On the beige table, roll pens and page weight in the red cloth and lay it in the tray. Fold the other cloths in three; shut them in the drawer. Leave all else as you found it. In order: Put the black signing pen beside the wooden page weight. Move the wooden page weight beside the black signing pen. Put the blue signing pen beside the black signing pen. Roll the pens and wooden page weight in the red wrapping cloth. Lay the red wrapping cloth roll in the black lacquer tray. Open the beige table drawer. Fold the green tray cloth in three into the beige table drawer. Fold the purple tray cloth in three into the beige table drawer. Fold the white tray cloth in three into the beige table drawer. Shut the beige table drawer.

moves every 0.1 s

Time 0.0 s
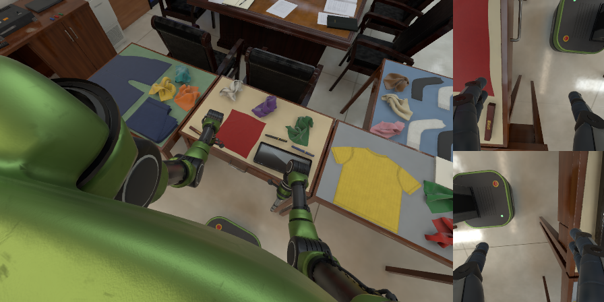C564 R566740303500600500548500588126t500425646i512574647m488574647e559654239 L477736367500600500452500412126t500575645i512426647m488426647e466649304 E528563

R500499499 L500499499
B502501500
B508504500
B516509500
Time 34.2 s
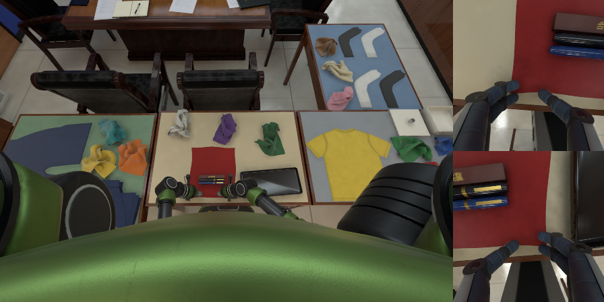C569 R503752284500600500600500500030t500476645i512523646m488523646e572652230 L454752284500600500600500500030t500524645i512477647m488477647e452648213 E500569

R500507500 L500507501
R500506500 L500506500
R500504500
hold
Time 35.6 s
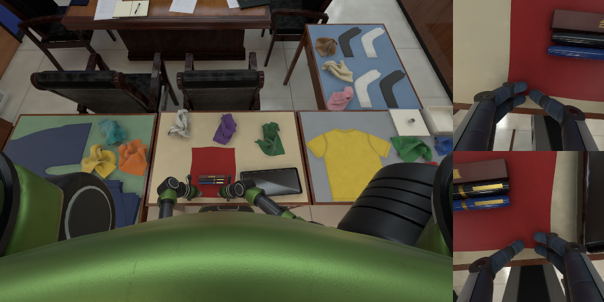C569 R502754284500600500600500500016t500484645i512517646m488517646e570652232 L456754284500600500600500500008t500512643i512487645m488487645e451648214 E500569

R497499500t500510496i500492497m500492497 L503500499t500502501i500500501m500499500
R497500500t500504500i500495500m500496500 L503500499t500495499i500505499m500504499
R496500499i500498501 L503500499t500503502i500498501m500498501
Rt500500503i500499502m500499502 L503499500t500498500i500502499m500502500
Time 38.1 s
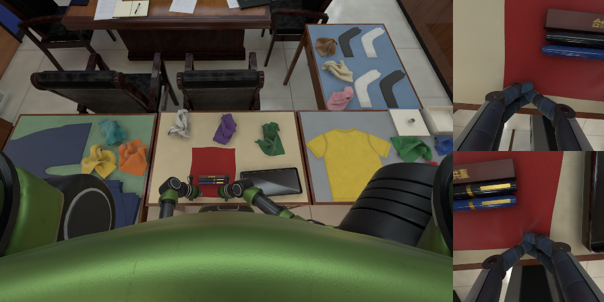C569 R500754284500600500600500500000t500499645i512501647m488502646e570652233 L458754284500600500600500500000t500501644i512499646m488499646e449648214 E500569

R500500500 Li500516491
hold
Lt500504502i500497500m500497501
Rt500517490i500486492m500487493 Lt500505502i500495501m500496501
R501500500t500503496i500499496m500499497 L498499500t500511502i500490501m500490501
R502500500t500485500i500515499m500515500 L497499500t500517501i500484500m500484500
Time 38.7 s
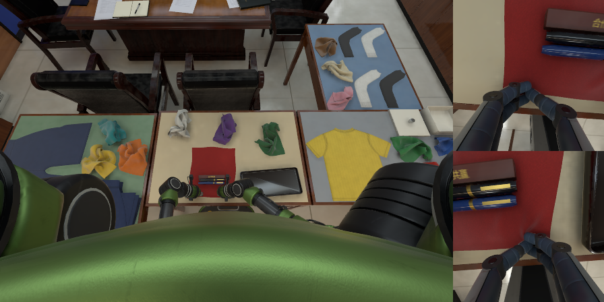C569 R500754284500600500600500500000t500498644i512502646m488503646e570652233 L458754284500600500600500500000t500506645i512495647m488494647e449648214 E500569

R503499500t500478501i500519500m500520501 L496499500t500518500i500482500m500483500
R503499500i500519502
R503499500 L497499500m500493500
R503499500 L496499500
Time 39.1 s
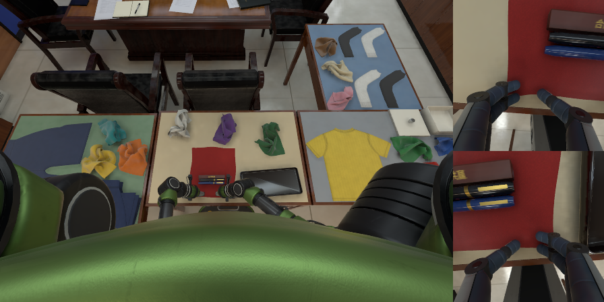C569 R501754284500600500600500500027t500477645i512521647m488521647e570652233 L457754284500600500600500500028t500523645i512478647m488478647e450648214 E500569

R503499500i500502500m500502500 L496499500t500501500
R503499500 L496500500
R503499500 L496500500
L497499500
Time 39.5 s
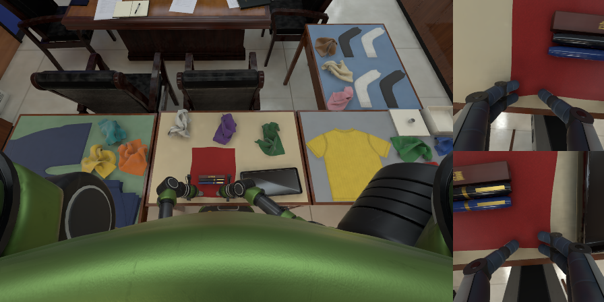C569 R502754284500600500600500500030t500476645i512523647m488523647e570652232 L455753284500600500600500500030t500524645i512477647m488477647e451648214 E500569

L498499500
R501501499 L499500500
R501502499 L499502500
R501503499 L500503500
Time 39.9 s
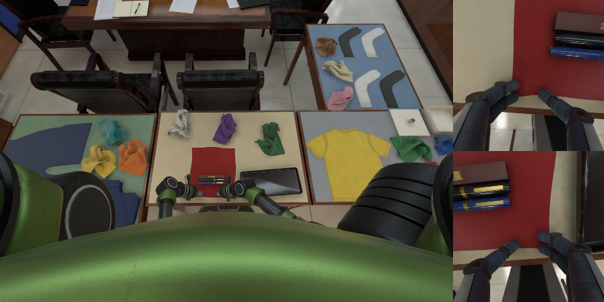C569 R502754284500600500600500500030t500476645i512523647m488523647e570652232 L455754284500600500600500500030t500524645i512477647m488477647e452648215 E500569

R500503500 L500503500
R500503500 L500503499
hold
R500503500
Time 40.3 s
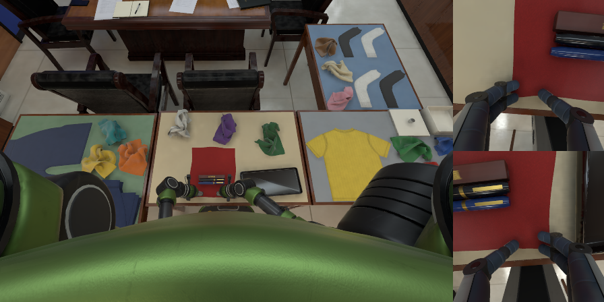C569 R502754284500600500600500500030t500476645i512523647m488523646e570652232 L454754284500600500600500500030t500524645i512477647m488477647e452649215 E500569

hold
hold
R500503500500500498500 L500502499500500502500
R499503500500500496500 L501502500500500504500i500501500
R499503500500500496500t500508498i500494499m500494499 L502502500t500492498i500506498m500506498
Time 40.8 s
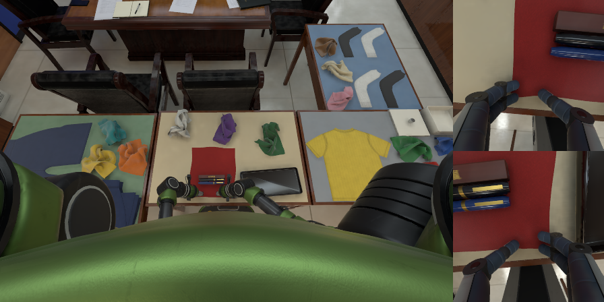C569 R502754284502600500600498500029t500477645i512523647m488523647e570652233 L455754284498600500600502500029t500523645i512477647m488477647e451648215 E500569

R498503500t500515494i500488496m500488496 Lt500485495i500513496m500512496
R498503500t500520492i500483494m500484494 L502502499t500480492i500516495m500516495
R498502499t500517493i500487495m500487495 L503501499t500486495i500511497m500511497
R497500500t500510497i500491498m500491498 L504500499t500509504i500494503m500494503
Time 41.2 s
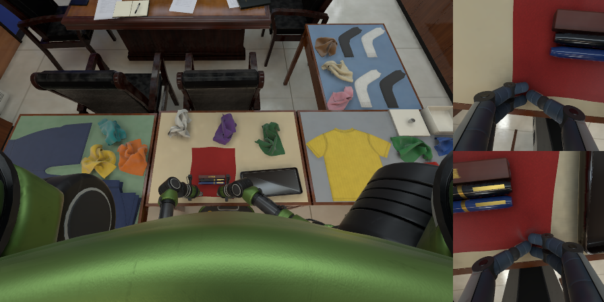C569 R501755284504600500600496500000t500497637i512507641m488507641e570653234 L456754284496600500600504500000t500505639i512492642m488492642e450648214 E500569

R497499499i500494499m500494499 Lt500507505i500496503m500496503
Rt500504500i500495500m500495500 L503500499t500509505i500494503m500495503
R497500500t500505499i500495499m500495499 L503500500t500499501i500502500m500502500
R497500500t500506498i500494498m500494498 L503501500t500491496i500509497m500509497
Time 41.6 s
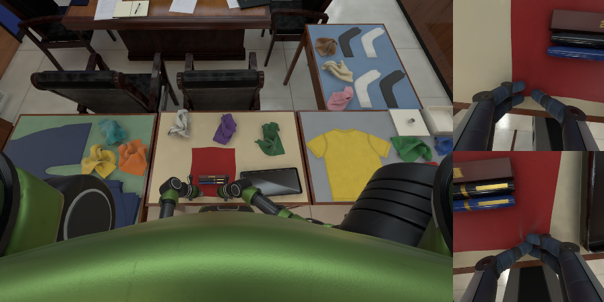C569 R500755284504600500600496500000t500498639i512505643m488505642e569653235 L456754284496600500600504500007t500511643i512487645m488487645e449648214 E500569

R497500500t500506498m500493498 L503501500t500484492i500515494m500514494
R497500500t500507498i500493498 L503500500m500512495
R497500500t500507497i500492497m500493497 L503500500t500494498i500507498m500506498
R497500500t500508496m500492497 L503500499t500509507i500495505m500494505
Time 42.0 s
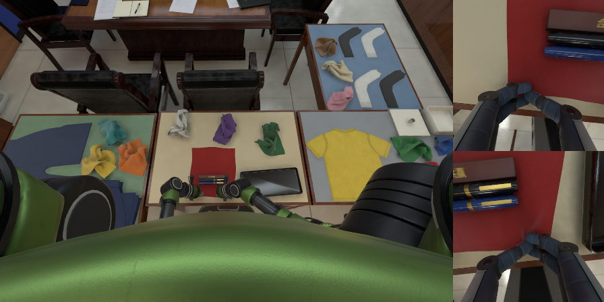C569 R499755284504600500600496500000t500498640i512504643m488505643e569653235 L457755284496600500600504500000t500503640i512496643m488495642e448648214 E500569

Rt500508496i500491497m500491497 L503500499t500508506i500497504m500496504
R498500500 Lt500504505i500500503m500499503
Rt500509496m500491496 Lt500500502i500502501m500502501
Ri500491496m500491496 Lt500499502i500503501m500503501
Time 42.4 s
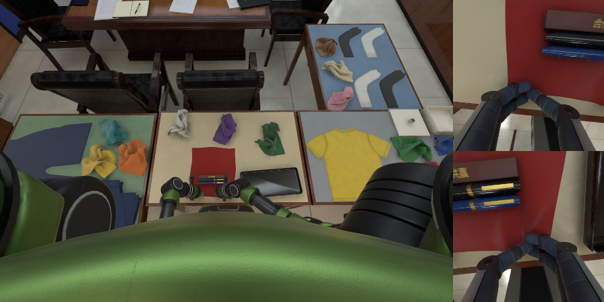C569 R499755284504600500600496500000t500499640i512504644m488504644e569653236 L458754284496600501600504500000t500506645i512495646m488494646e447648213 E500569

Lt500497501i500504500m500504500
Rt500510495m500490496 Lt500497501i500505500m500504500
Ri500490496 Lt500496500m500505500
Lt500494497i500506497m500505498
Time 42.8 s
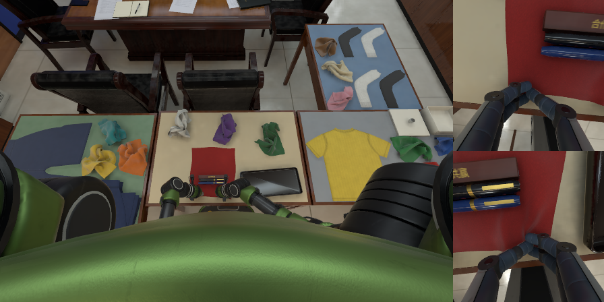C569 R498755284504600500600496500000t500499640i512503644m488504644e568653236 L458754284496600501600504500000t500505646i512496648m488496647e447648213 E500569

Lt500486492i500513493m500512494
Ri500490495 Lt500479487i500519490m500517490
Rt500511495
Lt500481489m500516492
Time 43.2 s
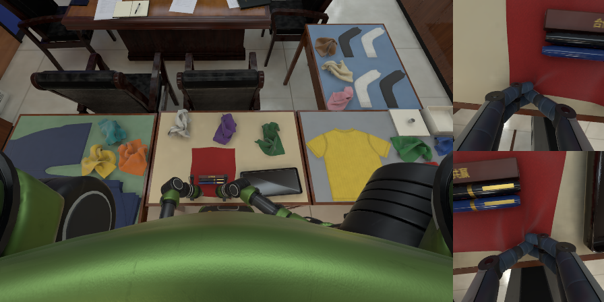C569 R499755284504600500600496500000t500499641i512503644m488504644e569653236 L458754284496600501600504500000t500502644i512499646m488498645e447648213 E500569

Rm500489495 Li500516492
Rt500511494
R500500500i500489495 L500501500
R500498500 L500498500
R500495500 L500496500
R500493500 L500494501
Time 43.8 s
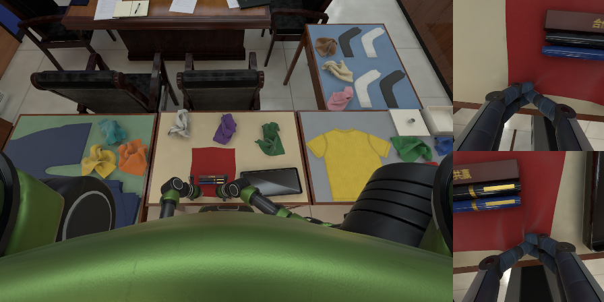C569 R499754284504600500600496500000t500499641i512503644m488503644e569653235 L458754284496600500600504500000t500501644i512499646m488499646e447648213 E500569

R500492500 L500492501
R501491501m500489495 L500491502
R501490502 L500490502
R501489502 L500489503
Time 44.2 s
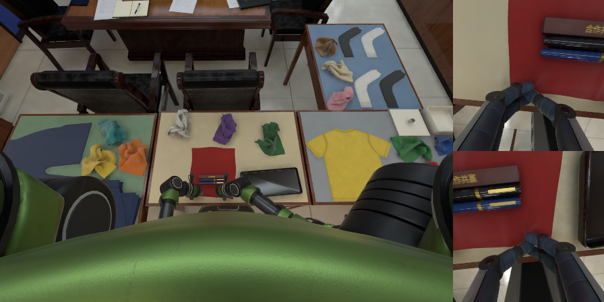C569 R499751285504600500600496500000t500499641i512503644m488503644e570653234 L458751285496600500600504500000t500501644i512499646m488499646e447648212 E500569

R500490503 L500490502
R500493502 L500493501
hold
hold
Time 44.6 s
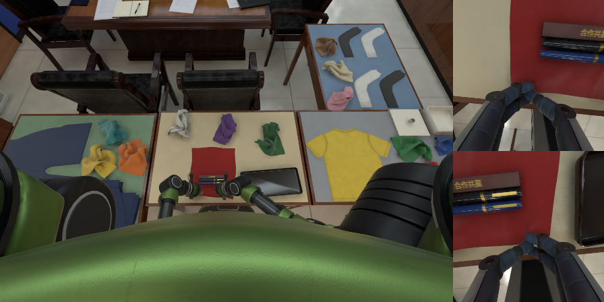C569 R499749285504600500600496500000t500499641i512503644m488503645e570652234 L458748285496600500600504500000t500501644i512499646m488499646e447647211 E500569

Rt500505498i500495498m500495498 L500499500
Rt500499501i500499500m500499500
Rt500494503i500503501m500503501
Rt500496502
hold
R500499500499500500500 L500499501499500500500
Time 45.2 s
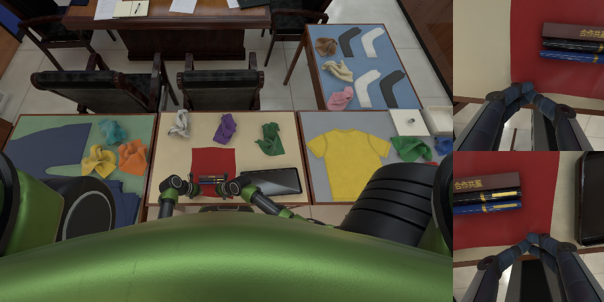C569 R499749285504600500600496500000t500495644i512506646m488506646e570652234 L458748285496600500600504500000t500501644i512499646m488499646e447647211 E500569

R500495504496500501500t500507496i500494497m500494497 L500496504495500500500
R500491507492500502500t500514492i500488494m500488494 L500492508492500499500
R500489510489500502500t500516491i500486493m500486493 L500489511489500498500
R500488511488500502500t500508496i500493497m500493497 L500487512488500498500
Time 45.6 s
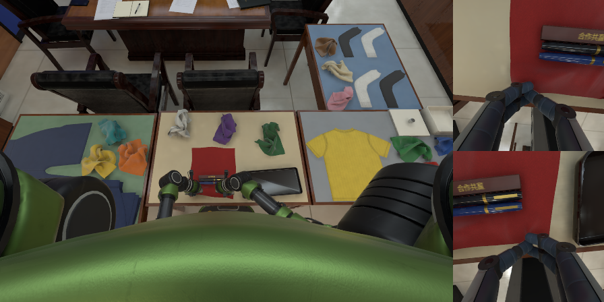C569 R499746287502600493600498500000t500498641i512503644m488503644e568653234 L458746287497600493600503500000t500501644i512499646m488499646e447649215 E500569

R500487512488500502500t500501500i500498500m500499500 L500487512488500498500
R501488511489500502500t500495503i500503502m500503502 L500488511488500498500
R500491507492500501500t500496502
L500496504t500502501i500498500m500499500
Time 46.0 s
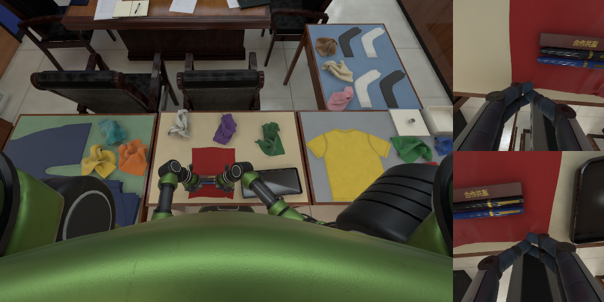C569 R499743290500598481600500500000t500495643i512505646m488505646e563654237 L458742290499598481600500500000t500501644i512499646m488499646e447651223 E500569

hold
Rt500503498i500497498m500497498
Rt500511494i500491495m500491495 Lt500494497i500505497m500505497
Rt500517491i500486493m500486493 Lt500495498i500504498m500504498
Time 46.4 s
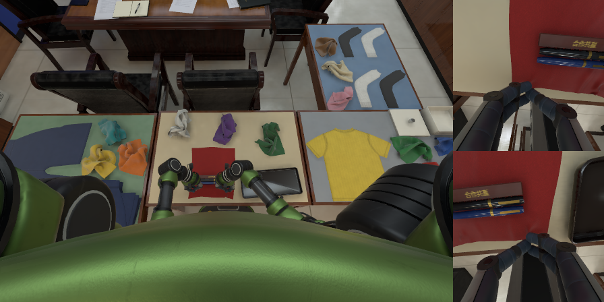C569 R499742290500598479600500501000t500496642i512504645m488504645e562654238 L458742291500598479600500500000t500504645i512497646m488497646e447652224 E500569

Rt500511495i500490496m500491496 Lt500498499i500502499m500502499
Rt500503499i500497499m500497499 Lt500500501i500501500m500501500
Rt500496502i500502501m500502501 Lt500501500i500500499m500501500
Rt500496502i500503501m500503501 Li500500499m500501500
Rm500502501 Lm500500499
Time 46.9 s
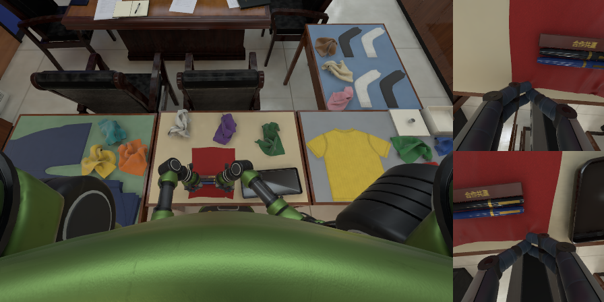C569 R499742290500598479600500501000t500495643i512505646m488505646e562654237 L458742291500598479600500500000t500504645i512496646m488496646e447652224 E500569

Ri500501500 Lt500499500i500501500m500501500
R501500499501495501500t500497501i500502501m500502501 L500500499501505499500t500502500i500499500m500498500
R502501499502488501500t500490501i500509501m500509501 L499501498502512499500t500511501i500490501m500490501
R503502498503482502500t500484502i500516501m500516501 L498502498503518498500t500519501i500482501m500482501
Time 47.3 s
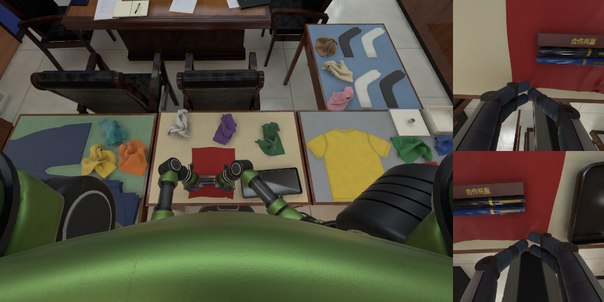C569 R499742290501598481600501508005t500488645i512510647m488511647e562654238 L458742290499598481600500492002t500510645i512491647m488491647e447652224 E500569

R504503498503478502500t500484501i500516500m500516500 L497502498503522498500t500519500i500482500m500482500
R504503498503477503500 L497502498503523497500t500511500
R504503498503476503500 L497503497503524498500t500505500
R504502498503476503500m500502500 L497503497503524497500
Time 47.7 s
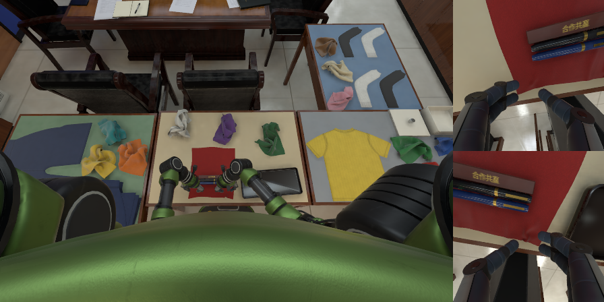C569 R500743290502599485594503534031t500475646i512524646m488524647e561654239 L457743290497599485594498467031t500525645i512477646m488476647e446652226 E500569

R504502498504476502500 L497503498503524498500
R504502498504477502500 L497502498503523497500
R504503497504477502500 L497502498503523498500
R504503497503477502500 L497502497504523498500
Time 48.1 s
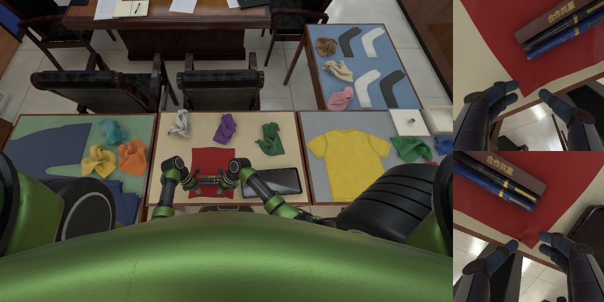C569 R501744289503599490582503557032t500475646i512524646m488524647e560654241 L456744290497599490582497443032t500525645i512476646m488476647e446653227 E500569

R504502498503476502500 L497502497504524498500
R504502498503476502500 L497502497503524497500
R504502498503476503500 L496503498503524497500
R505503498503477503500 L496503498503523498500
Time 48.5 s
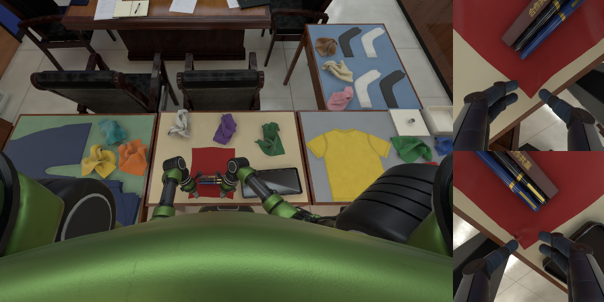C569 R503745289502600494563503578032t500475646i512524646m488524647e559654242 L454745289498600495563497423032t500525645i512476646m488476647e445653228 E500569

R505503498503477503500 L497503498503523498500
R505503498504477502500 L497502497503523498500
R504502498504476502500 L497502497504524498500
R503503498503477502500 L498503497503523498500
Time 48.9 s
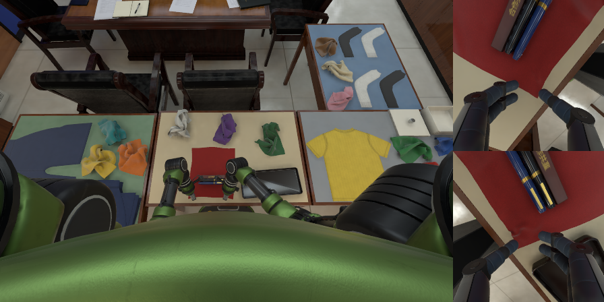C569 R504746289500600499540501592032t500475646i512524646m488524647e559655243 L453746289499600499541500409032t500525645i512476646m488476647e444653228 E500569

R502504498502478501500 L499504498502522499500
R500506498501479500500 L500505498500521499500
R499506498500480500500 L501506499500520500500
R499506499500480500500 L501506499500520500500
